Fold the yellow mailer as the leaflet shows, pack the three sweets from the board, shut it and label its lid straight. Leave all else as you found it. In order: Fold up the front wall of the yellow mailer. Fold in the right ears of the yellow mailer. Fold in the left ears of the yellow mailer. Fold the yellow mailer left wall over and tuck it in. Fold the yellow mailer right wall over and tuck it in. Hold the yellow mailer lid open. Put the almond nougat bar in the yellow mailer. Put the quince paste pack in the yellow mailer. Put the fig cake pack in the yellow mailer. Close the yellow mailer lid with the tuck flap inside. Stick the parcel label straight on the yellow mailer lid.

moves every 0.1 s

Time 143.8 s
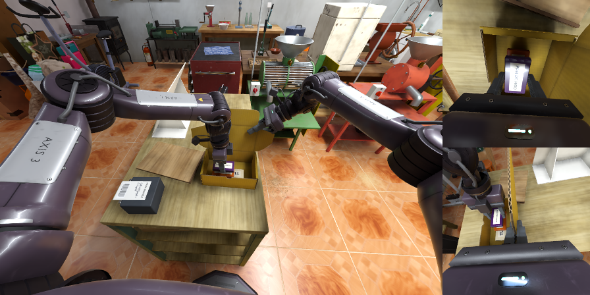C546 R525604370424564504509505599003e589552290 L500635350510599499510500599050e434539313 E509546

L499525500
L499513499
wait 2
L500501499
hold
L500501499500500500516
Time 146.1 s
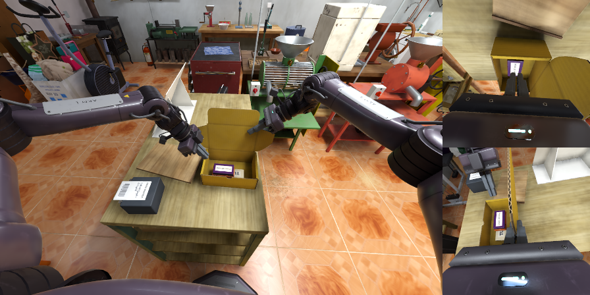C546 R525605370424564504509505599003e589552290 L482621352553585501508494599004e397543298 E509546

L475491512499496482500
L475490518498494484500
L476489523497492484500
L476488525497490484500
L476488526497490484500
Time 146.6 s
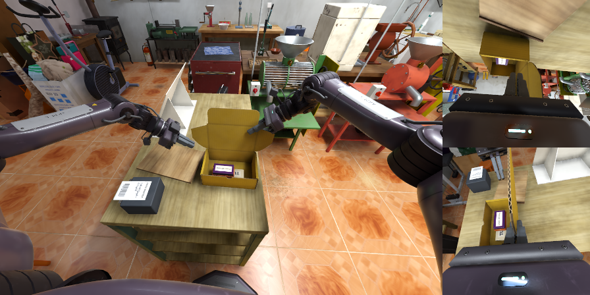C546 R525605370423564504509505599003e589552290 L468616364576565507493498600004e386550288 E509546

L477488526497490484500
L482490530498489487500
L491493534499488491500
L510496529500490496500e512505513
L526499518500494499540
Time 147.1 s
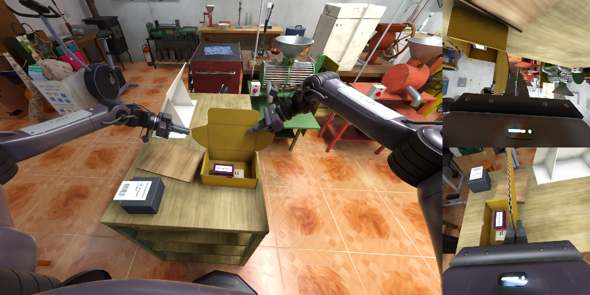C546 R525605370423564504509505599003e589552290 L465612380584551521474503597004e387555289 E509546

R501500498500500500500 L525498499500503500540
L516499482500512500540
L513498476501516500540
L518498476500518499534
R500500498 L527498480500517499500
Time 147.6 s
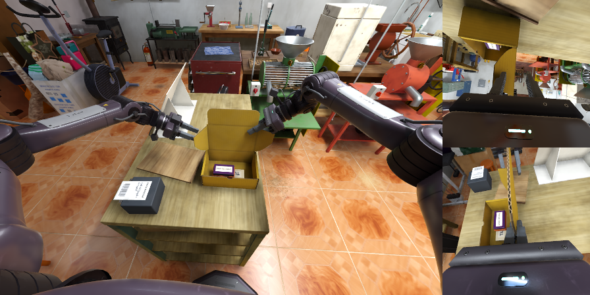C546 R525605370423564503508505600003e589552290 L474612372587550500498503600044e392554295 E509546

L532498484500515500487
L534499489500509500500
L533499494500504500465
L529499500
L527499504500500500467
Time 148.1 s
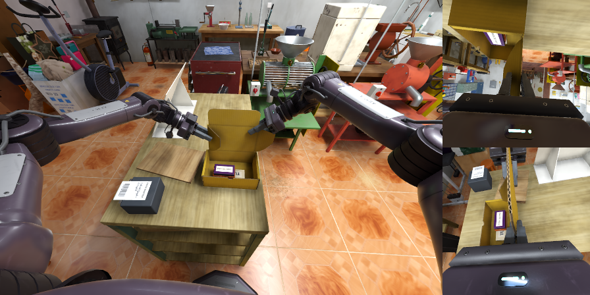C546 R526605370423564503508505600003e589551290 L488612370586550491509503600020e400554302 E509546

L523500504
L517500502
L514499501
hold
hold
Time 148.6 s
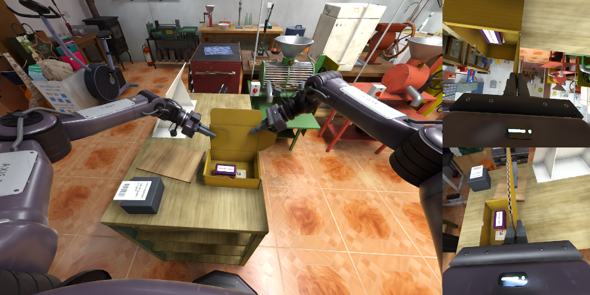C546 R527605370424564504509505599003e589551290 L491612373586550490510504599005e405554305 E509546

hold
L500499499
R490500498501500500515 L492499499
L492499500
R496500498500500500500
hold
